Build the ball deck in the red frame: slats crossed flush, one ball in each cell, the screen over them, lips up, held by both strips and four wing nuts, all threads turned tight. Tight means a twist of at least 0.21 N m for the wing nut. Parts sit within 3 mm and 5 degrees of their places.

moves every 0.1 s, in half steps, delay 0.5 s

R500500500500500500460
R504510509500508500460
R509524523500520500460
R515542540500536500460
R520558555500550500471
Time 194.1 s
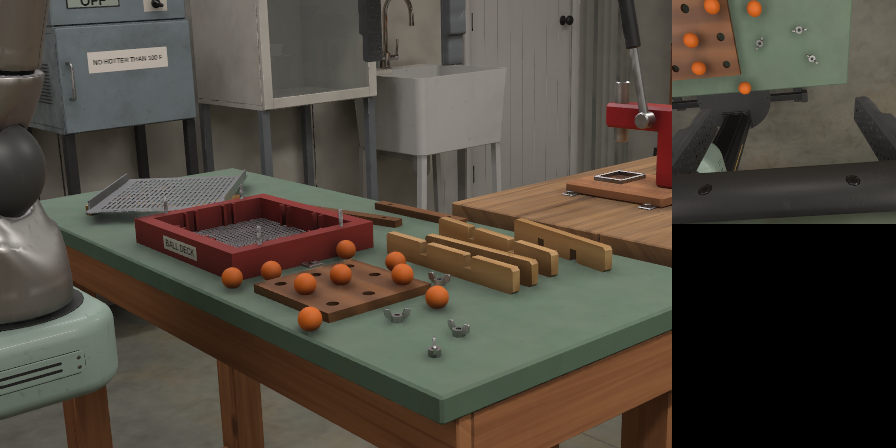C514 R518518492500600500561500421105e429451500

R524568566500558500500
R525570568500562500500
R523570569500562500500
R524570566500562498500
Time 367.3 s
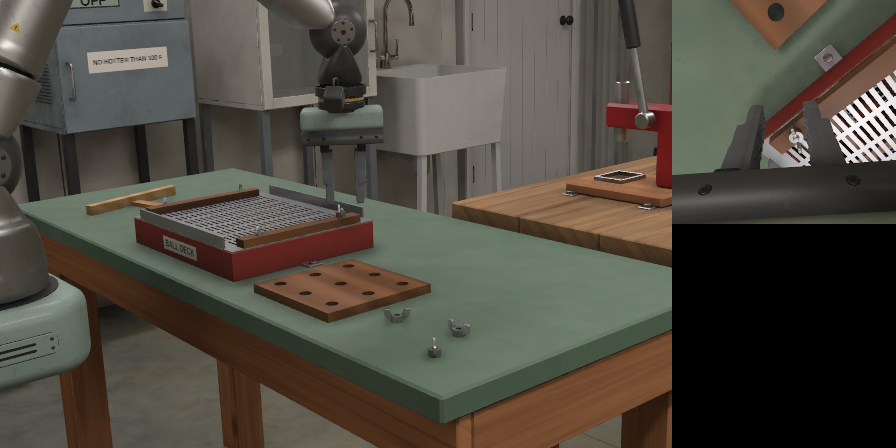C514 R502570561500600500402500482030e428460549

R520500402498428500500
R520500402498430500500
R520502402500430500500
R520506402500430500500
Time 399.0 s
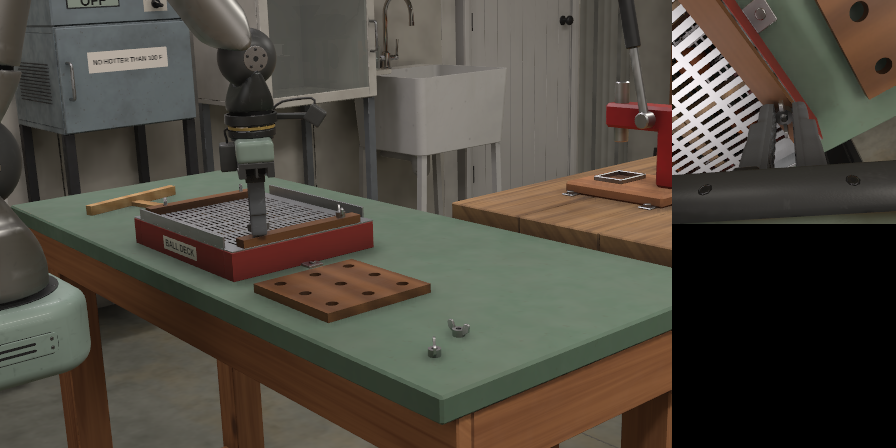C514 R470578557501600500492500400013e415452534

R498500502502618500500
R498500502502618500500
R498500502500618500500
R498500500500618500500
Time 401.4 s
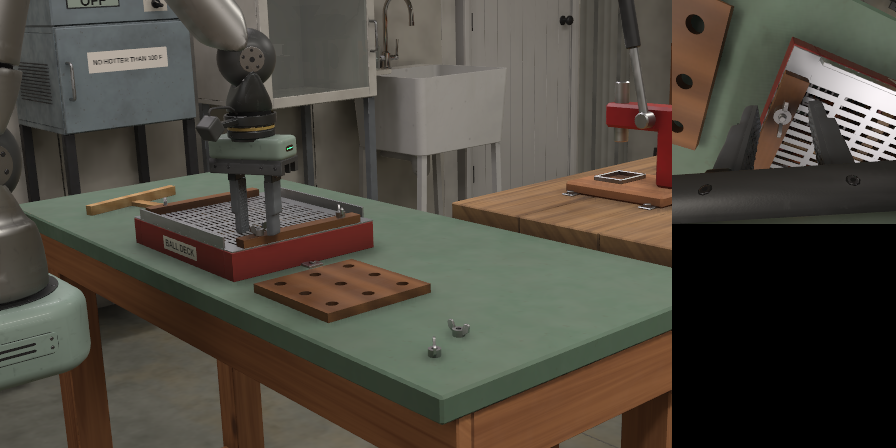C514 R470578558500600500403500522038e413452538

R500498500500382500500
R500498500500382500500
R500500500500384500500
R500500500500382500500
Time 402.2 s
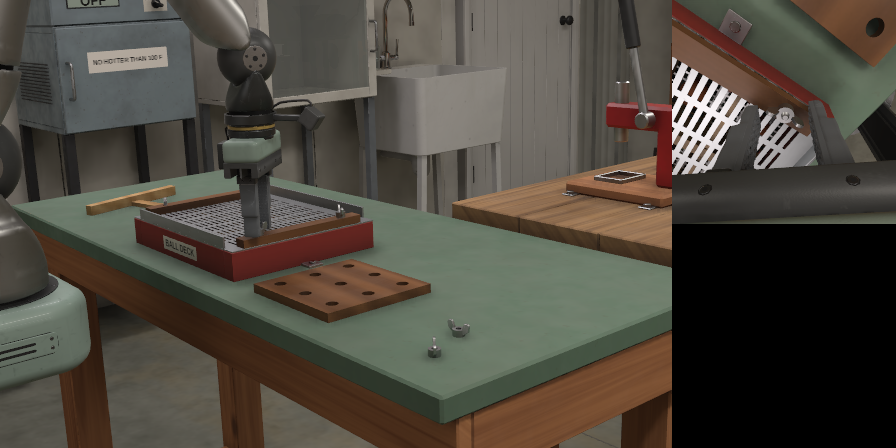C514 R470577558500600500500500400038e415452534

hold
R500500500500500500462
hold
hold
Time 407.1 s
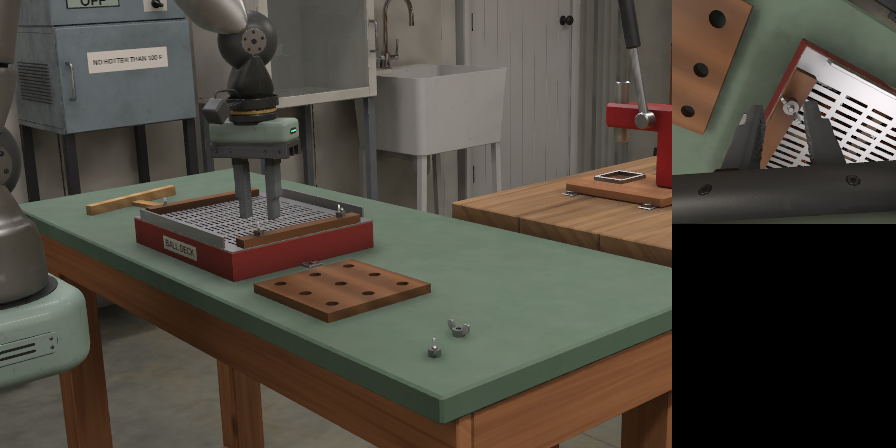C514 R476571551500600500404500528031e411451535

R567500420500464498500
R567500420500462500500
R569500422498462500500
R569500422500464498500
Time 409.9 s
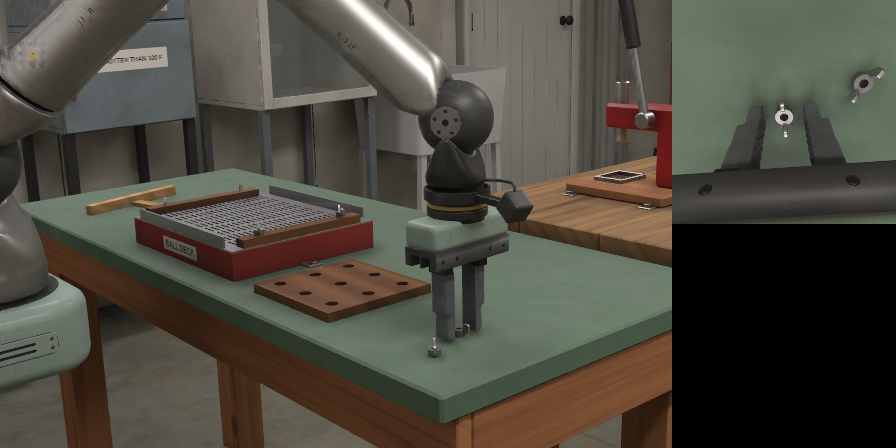C514 R530591490500600500422500437031e462479517

hold
hold
R500476500
R497450503500496500500
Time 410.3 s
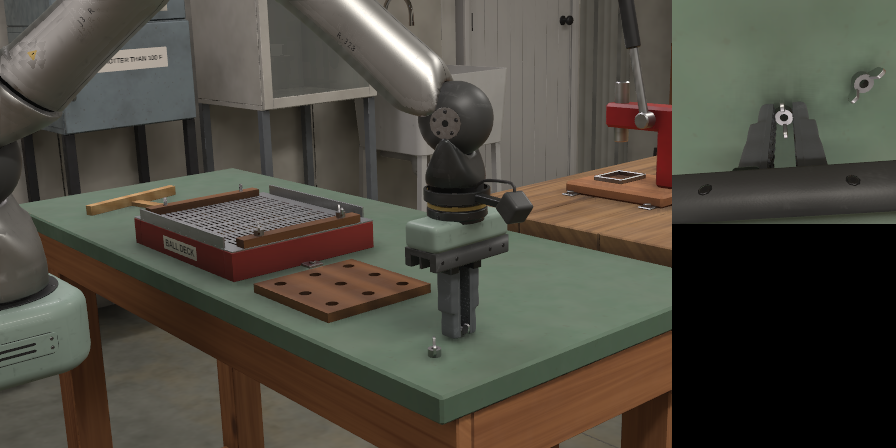C514 R530591490500600500422500437013e462479517

R488424513500486500500
R479412525500476500500
R464418544500458500500
R451438559500440502500
R441462570498430502500
R438480574500426500500
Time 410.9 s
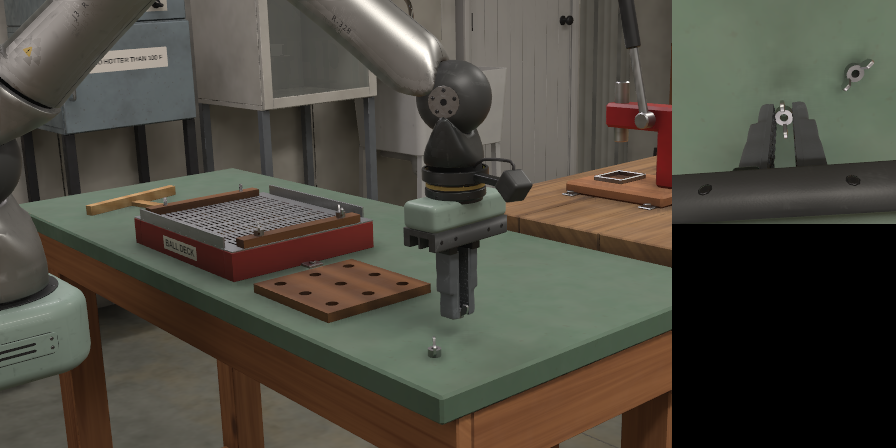C514 R529581491500600500426500433013e457474518

R438492576500424500500
R438498574500424502500
R438500574500424502500
R438500574500426500500
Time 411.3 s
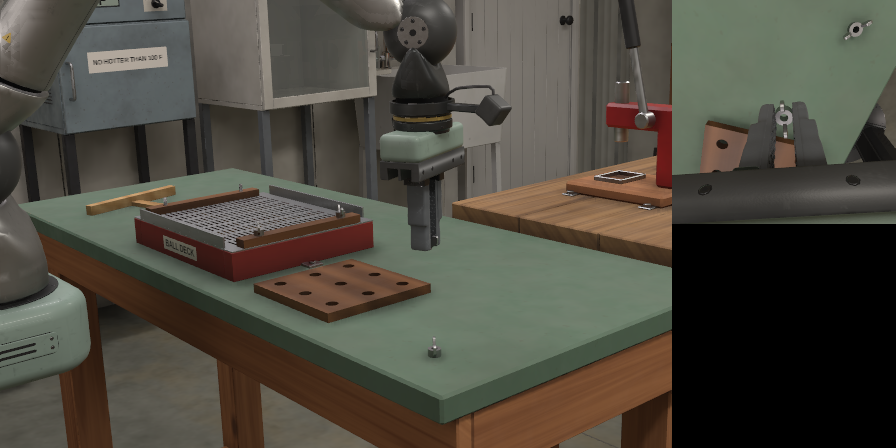C514 R519567503500600500459500409013e442463521

R438500576500426500500
R437500577500424502500
R438500574500424502500
R438500574500426500500
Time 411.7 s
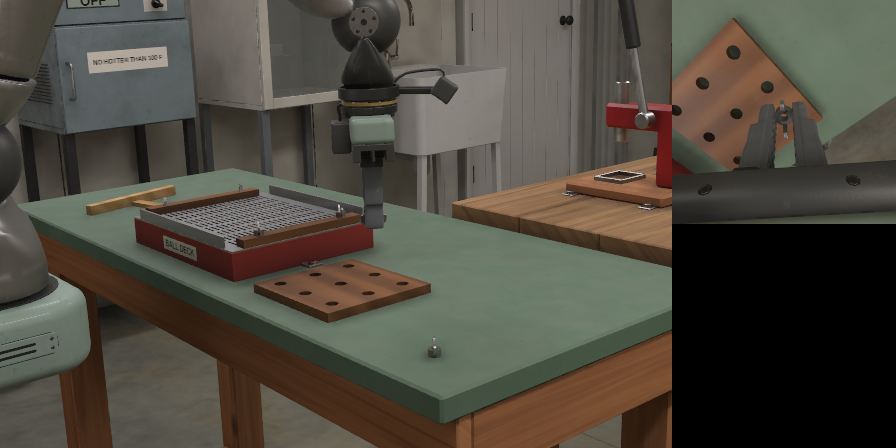C514 R503566522500600500523500403013e430456523

R438500576500426500500
R438500576500424502500
R438500574500424502500
R438500574500426500500
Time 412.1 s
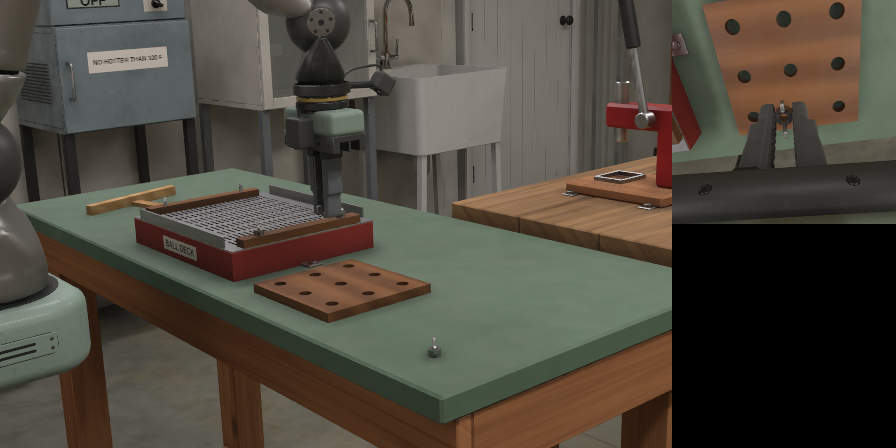C514 R491566536500600500568500426013e421452525

R436500575500426500500
R438500574500424502500
R440500576502424502500
R438500576502426502500
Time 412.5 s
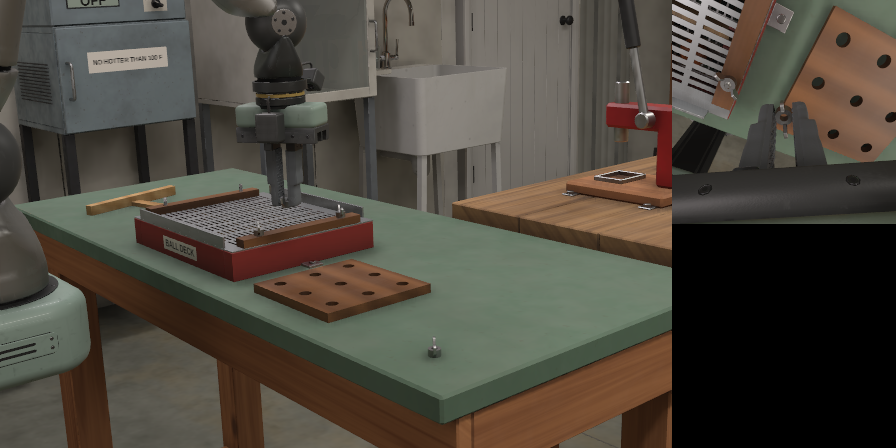C514 R478567553500600500597500475013e413450526

R436500575500426500500
R438500574500424500500
R438502576500424500500
R438502576500426502500
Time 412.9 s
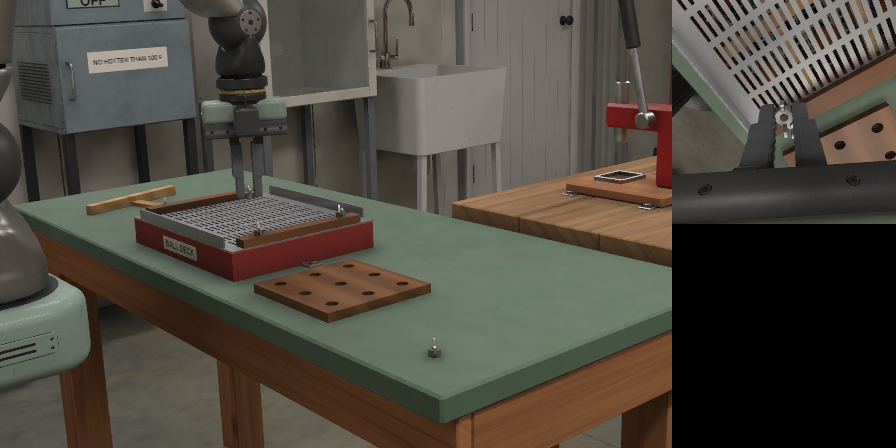C514 R462567572500600500592500539013e408450529

R438500574500426502500
R438500574502426500500
R438500574502426500500
R442500572500430502500
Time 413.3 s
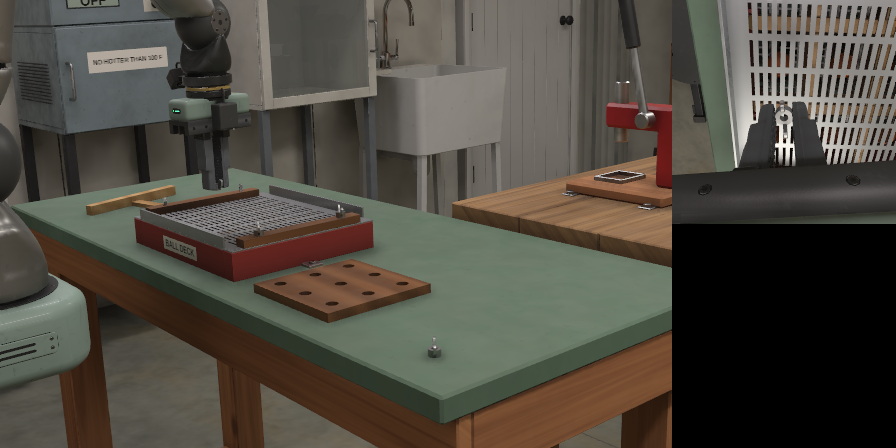C514 R449567589500600499555500583013e408450532

R453500557500444502500
R467500540500460500500
R484500520502480500500e514506507
hold
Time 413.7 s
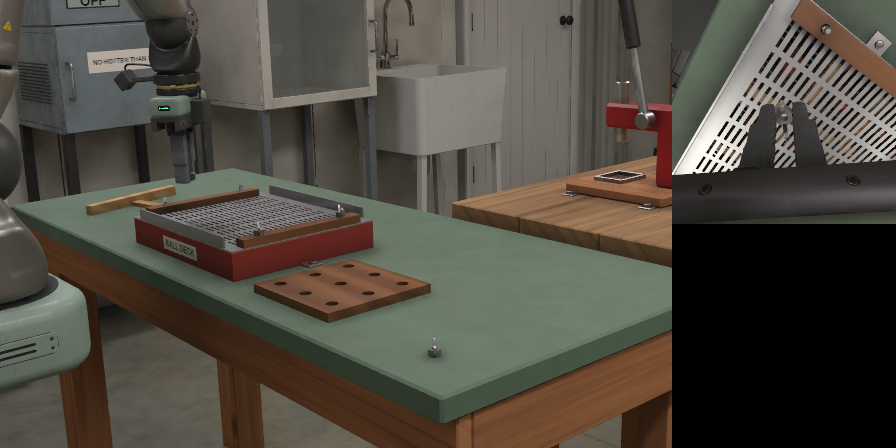C514 R437567603501600500509500600013e410451538

hold
R498500500500500500500
hold
R500504498
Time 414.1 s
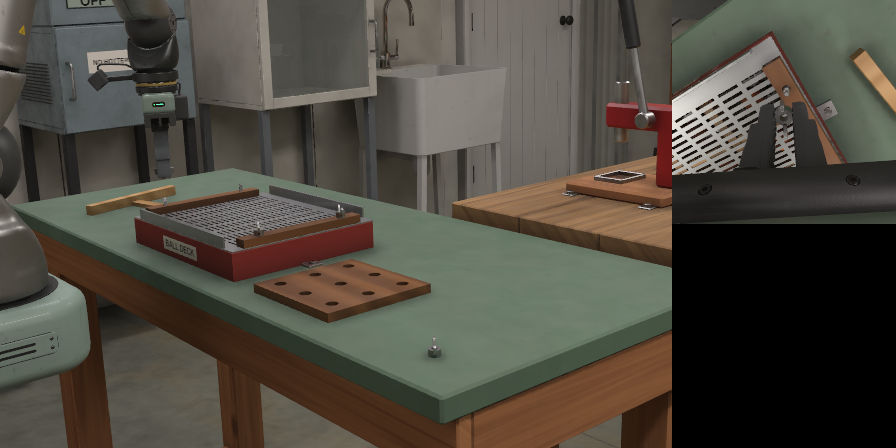C514 R429567612500600500477500597013e414453542

R500510498
R500512498
R500512498
R500510500
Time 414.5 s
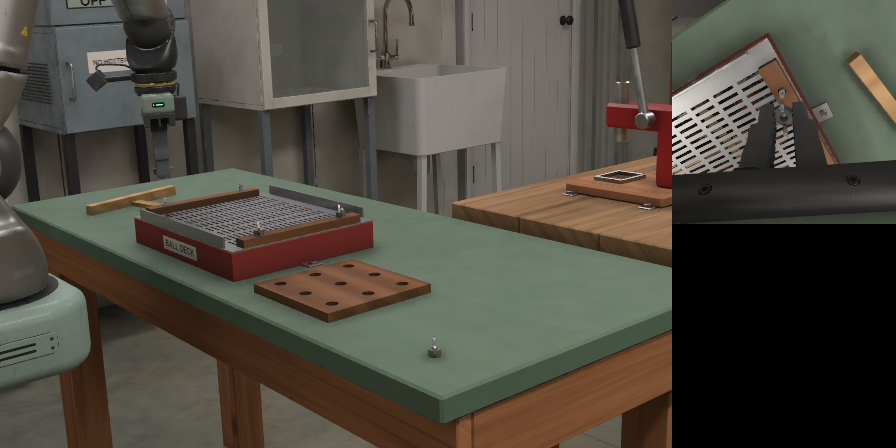C514 R429567612500600500477500597013e414453542

R500510500
R502512500
R502512500
R500510500
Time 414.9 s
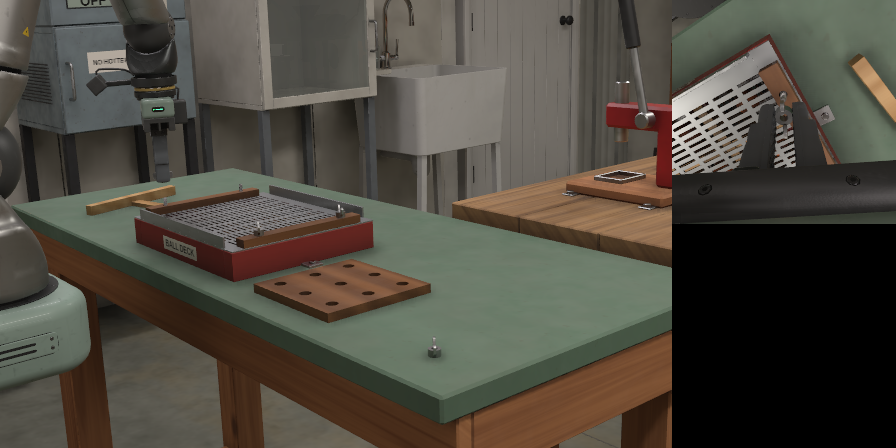C514 R429569612500600500477500597013e415454543

R500510500
R500512500
R500512500
R500510500
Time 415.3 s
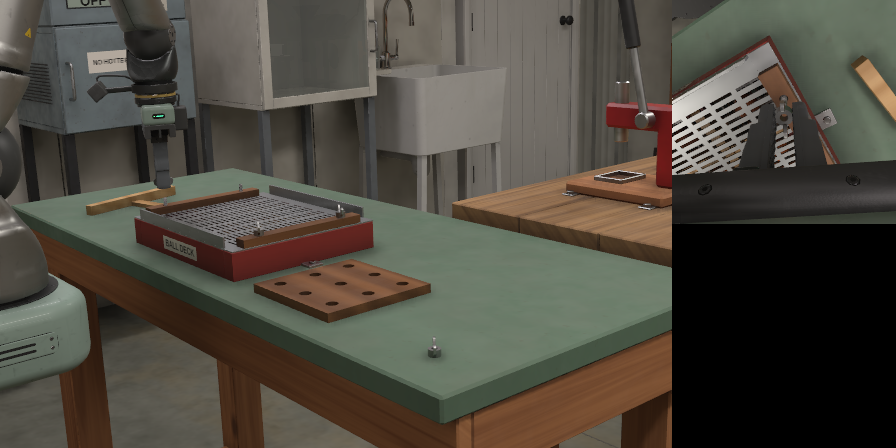C514 R429572612500600500477500597013e417454544

R500510500
R500512500
R500512500
R500510500
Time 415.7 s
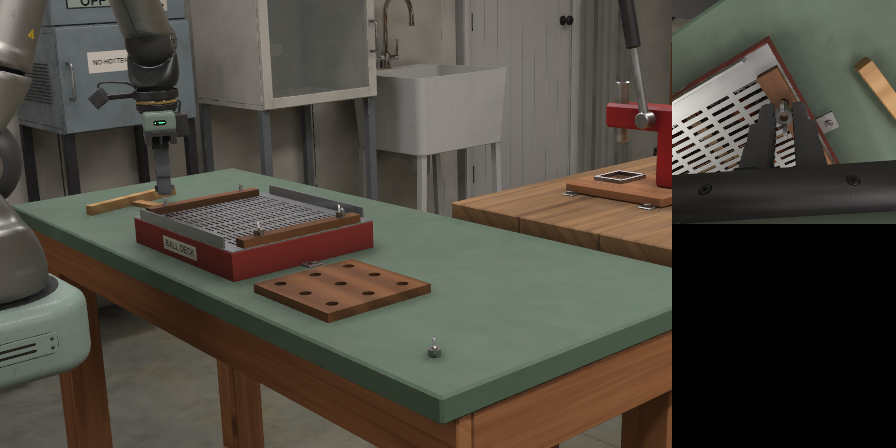C514 R429574612500600500477500597013e418455545

hold
R500504500
hold
hold
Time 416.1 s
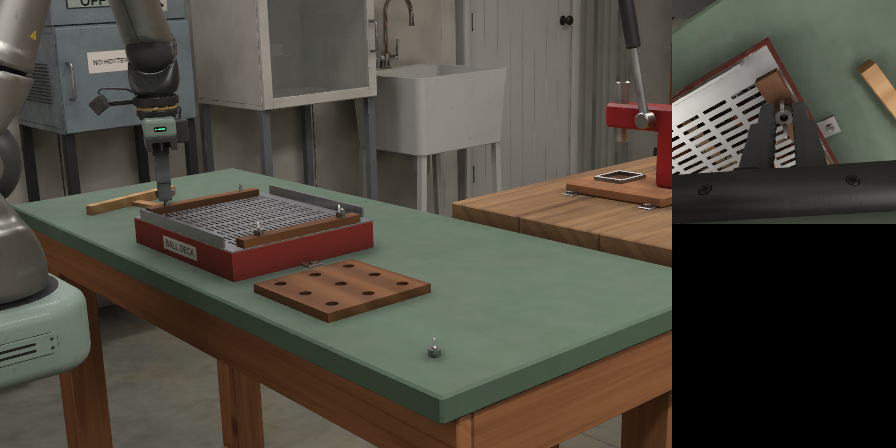C514 R429577612500600500477500597013e419456547

R500504500500548500500
R500504500500598500500
R500504500500616500500
R500504500500618500500
R500504500500618500500
R500504500500618500500
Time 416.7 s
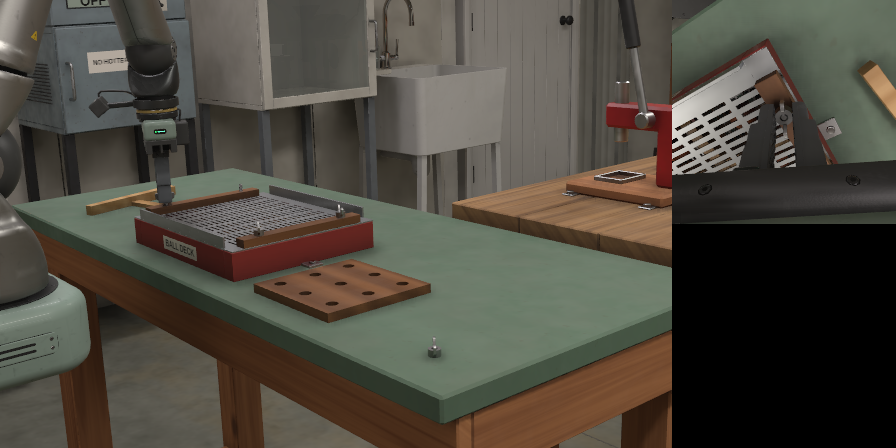C514 R429577612500600500491500600013e418456547

R500504500500618500500
R500506500500618500500
R500506500500618500500
R500506500500618500500
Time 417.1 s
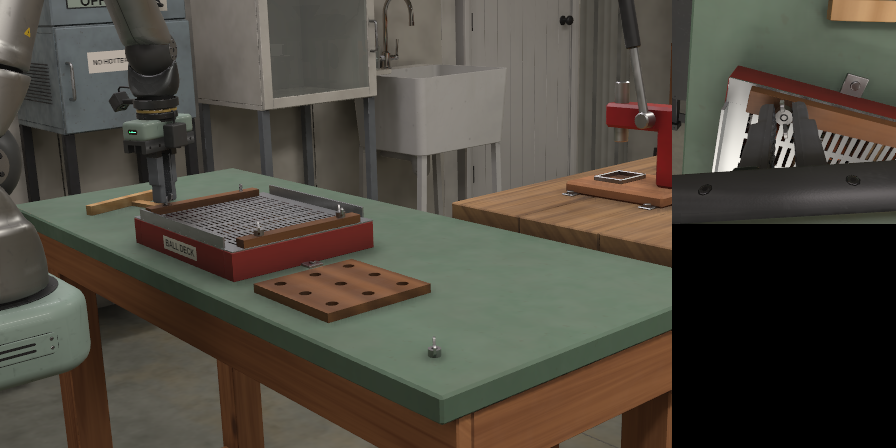C514 R429577612500600500571500571013e414455549

R500506500500620500500
R500506500500618500500
R500506500500618500500
R500506500500618500500
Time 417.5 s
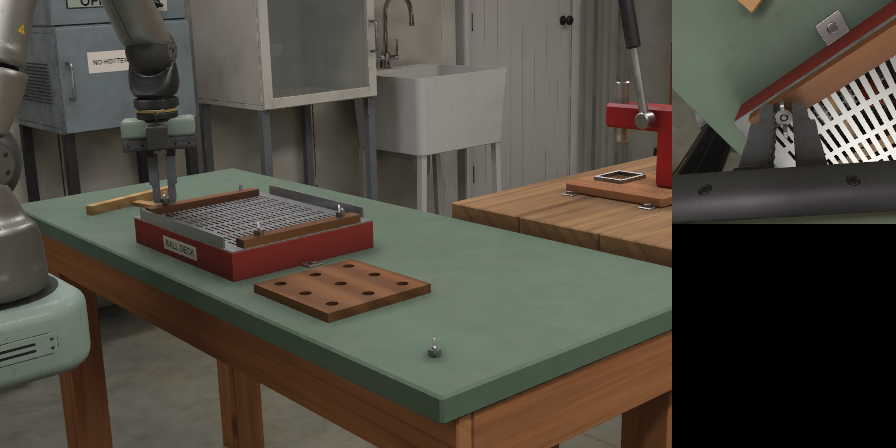C514 R429577612500600500600500490013e410455551

R500506500500618500500
R500506500500618500500
R500506500500618500500
R500506500500618500500
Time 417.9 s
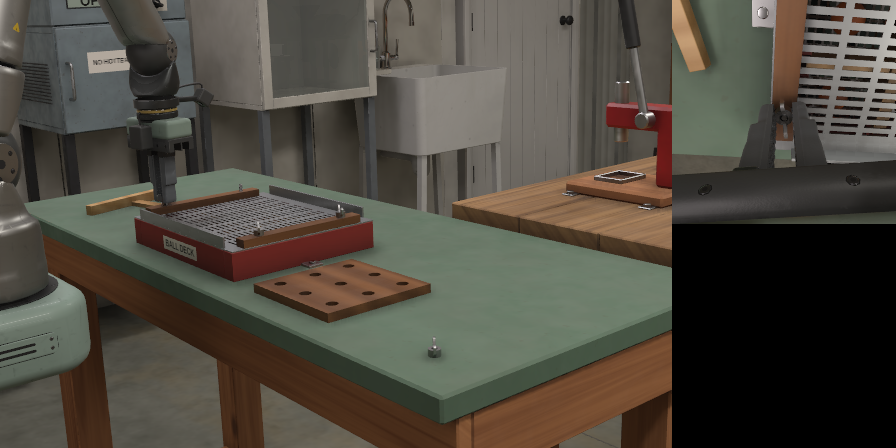C514 R429577612500600500555500417013e406454552

R500506500500618500500
R500506500500618500500
R500506500500618500500
R500506500500620500500
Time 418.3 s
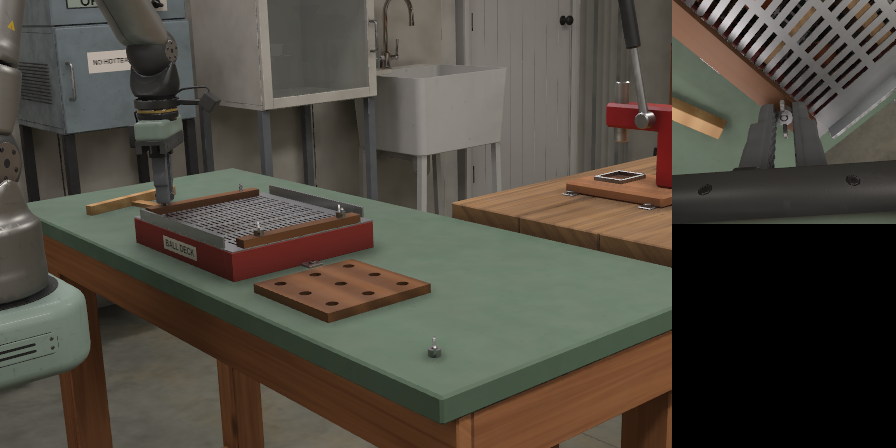C514 R429577612500600500470500405013e402455554

R500508500500618500500
R500508500500610500500
R500508500500570500500
hold
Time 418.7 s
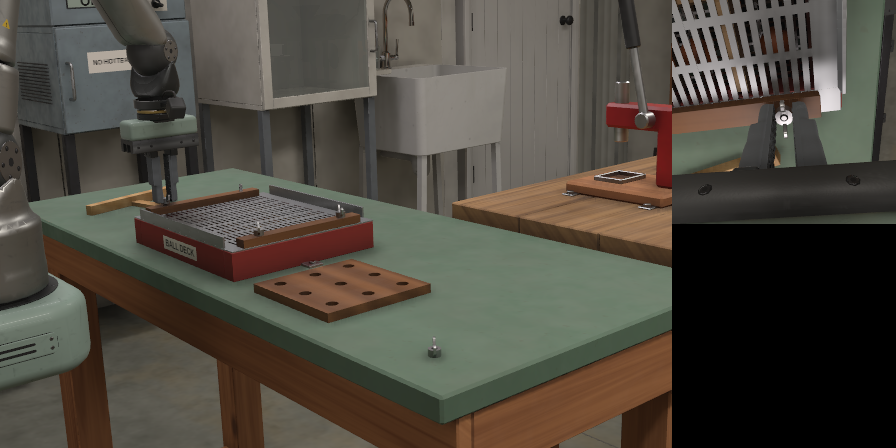C514 R429577612500600500407500463013e399455555

hold
hold
R500500500
hold
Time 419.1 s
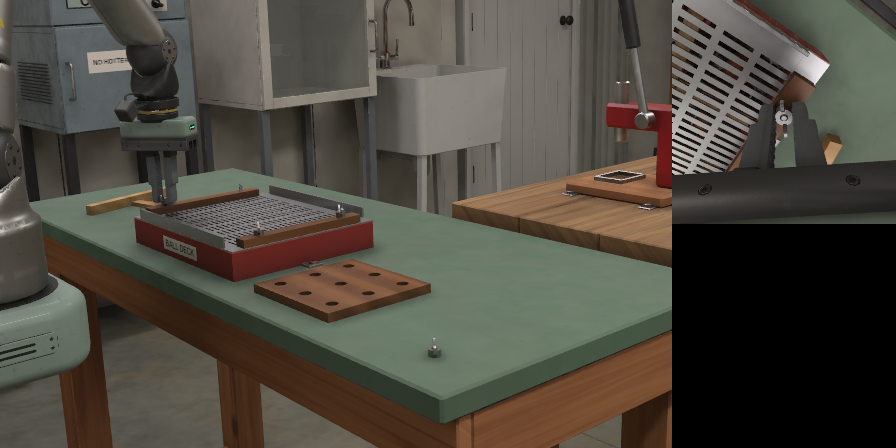C514 R429577612500600500406500534013e395455557

hold
hold
R500500500500500500525
hold
hold
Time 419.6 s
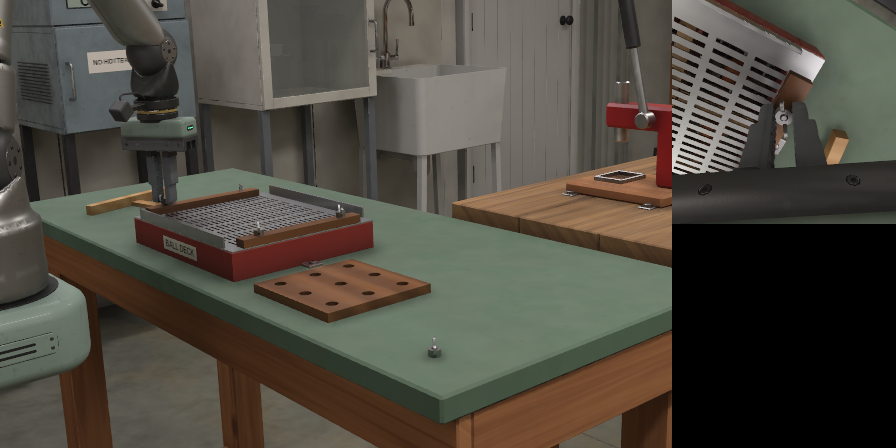C514 R429577612500600500407500536013e395455556

hold
R500502500500482500500
R500504500500436500500
R500506500500398500500
R500504500500384500500
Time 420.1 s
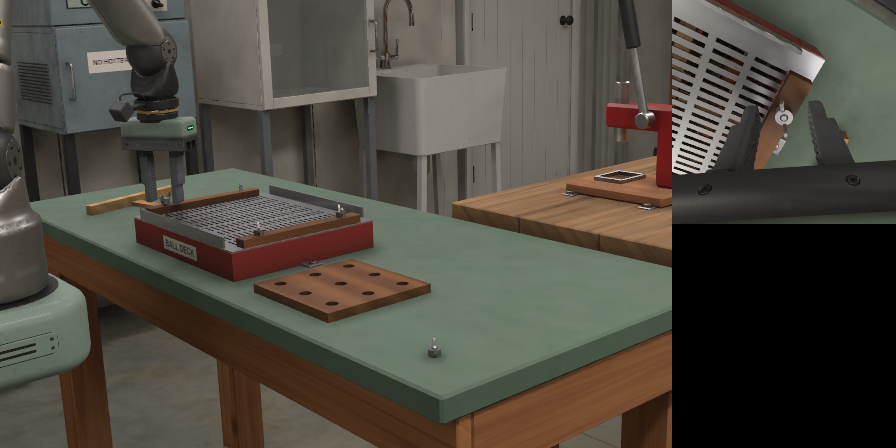C514 R429577612500600500407500536038e395455556

R500500500500384500500
R500500500500384500500
R500500500500382500500
R500500500500382500500
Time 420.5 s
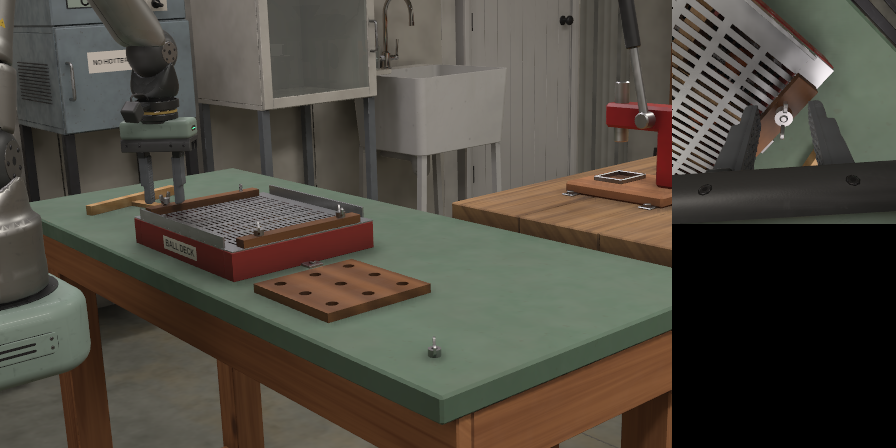C514 R429578612500600500402500482038e397455556

R500500500500382500500
R500500500500382500500
R500500500500382500500
R500500500500382500500
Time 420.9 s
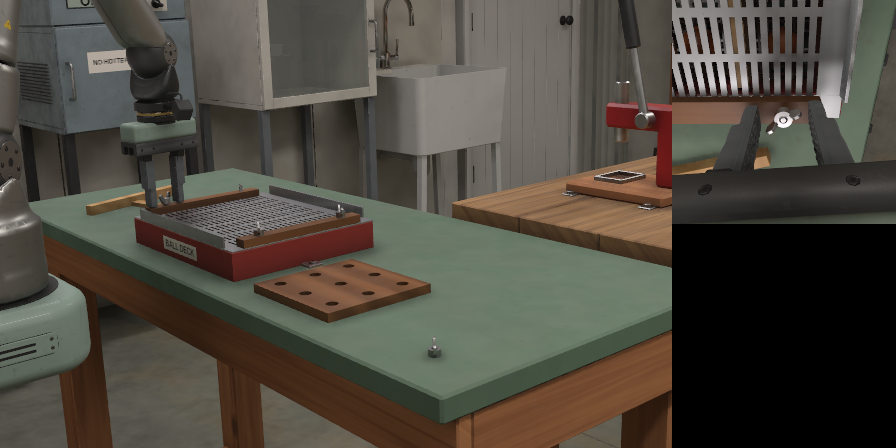C514 R429578612500600500452500412038e401455555

R500500502500382500500
R500500500498382500500
R500500500498382500500
R500500500500384500500
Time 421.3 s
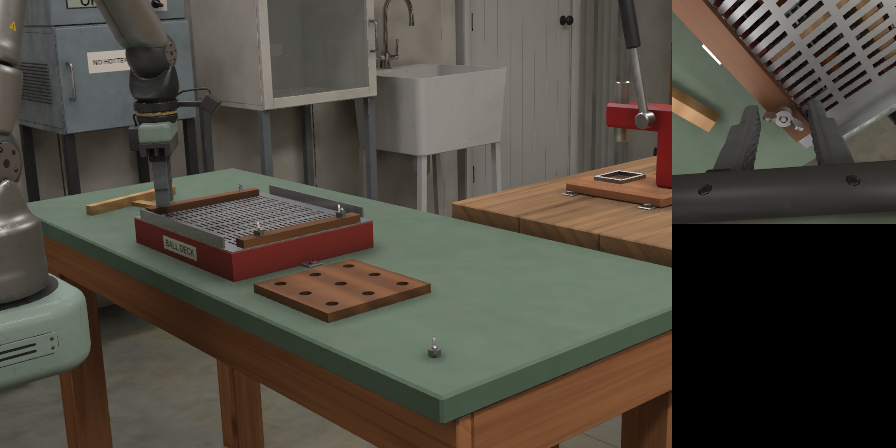C514 R429578612500600500528500404038e405455553

R500500500500382502500
R500500498500382500500
R500500500500382500500
R498500500500382500500
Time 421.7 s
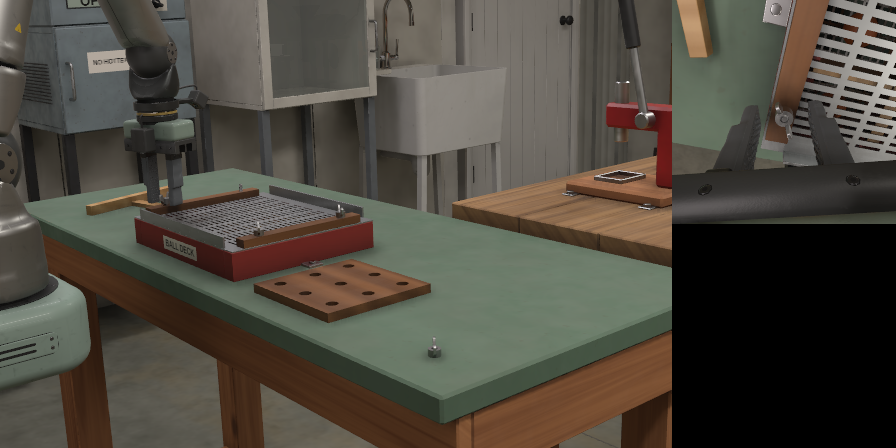C514 R429578612500600500593500463038e409455552

R500500500500382500500
R500500498500382500500
R500500500500384500500
R500500500500384500500
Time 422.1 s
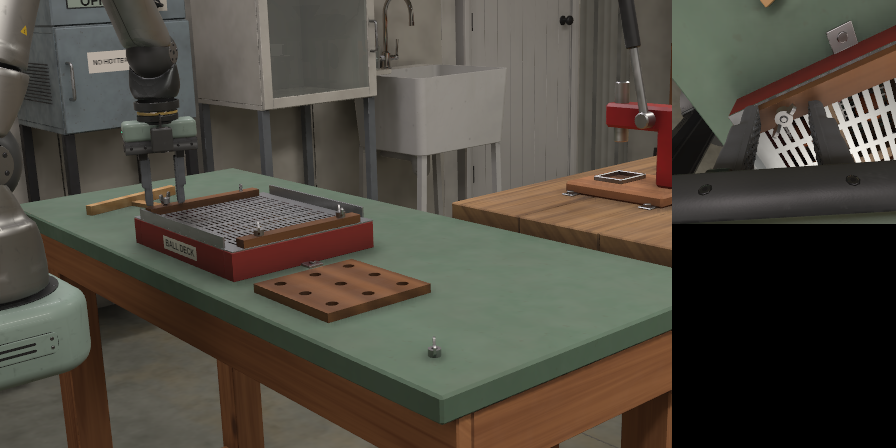C514 R429578612500600500587500549038e413455550

R500500500500382500500
R500500500500382500500
R500500500500382500500
R500500500500382502500
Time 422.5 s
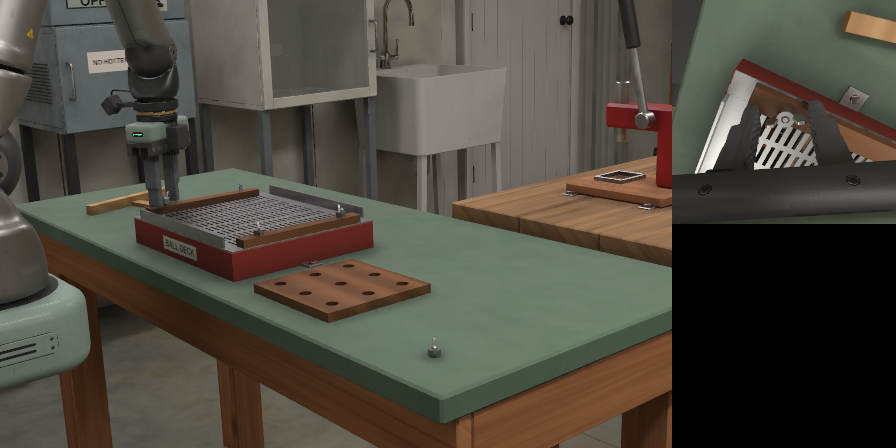C514 R429578612500600500505500600038e417456548

R500500500500402502500
R502500500500448500500
hold
R500500500500498500500
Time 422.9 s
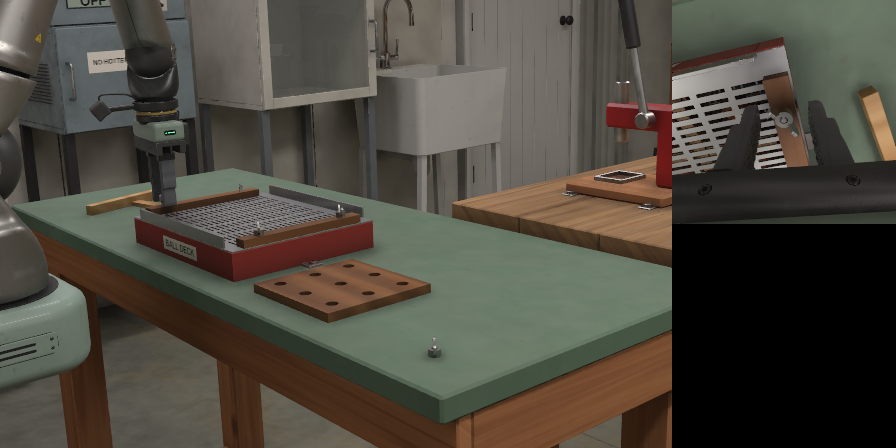C514 R429578612500600500433500574038e424457546

hold
hold
R498500500500502500462
hold
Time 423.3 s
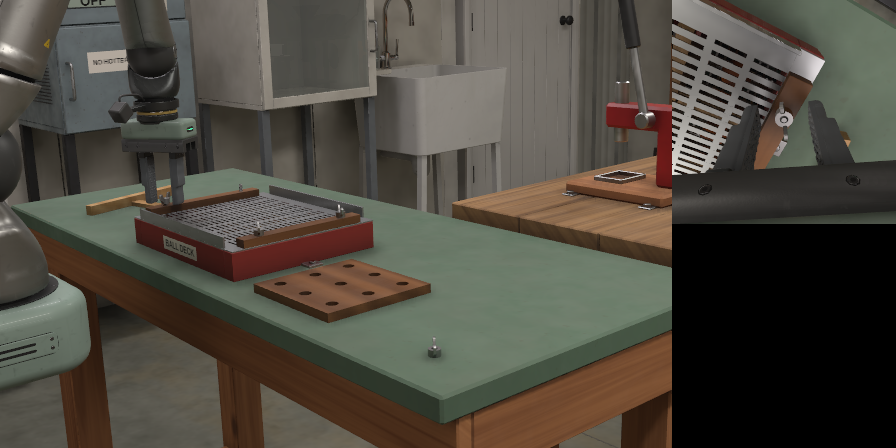C514 R429577612500600500407500536038e428459544

R500500500
hold
R500500500500518500500
R500500500500564500500
R500500500500602500500
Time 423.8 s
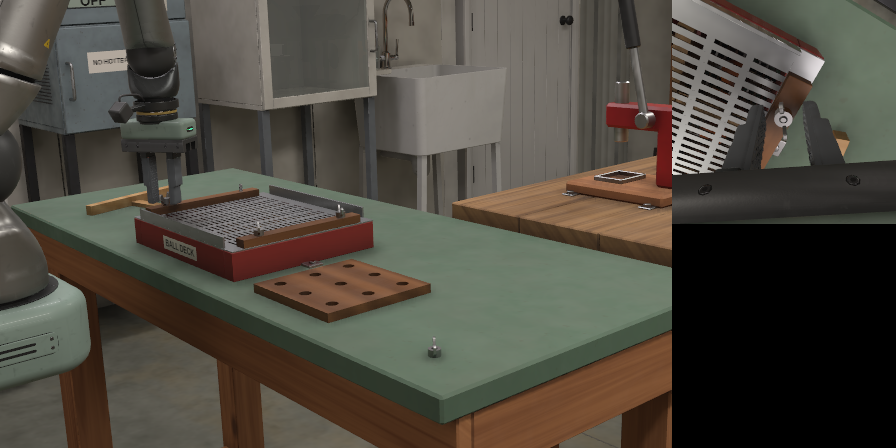C514 R429577612500600500407500537013e428459544

R500500500500616500500
R500500500500618500500
R500500500500618500500
R500500500500618500500
